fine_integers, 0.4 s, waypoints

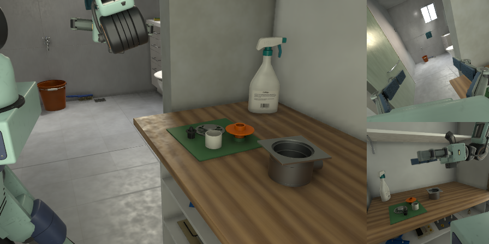R 284 203 365, -7 100 -7, 99 6 -11, 138. Camera 274 -663 449, 20 91 -37, 98 -22 -1
28354,20307,36515,-12629,-12127,-10452,13800

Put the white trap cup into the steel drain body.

29157,20110,36213,-13118,-12053,-10512,13800
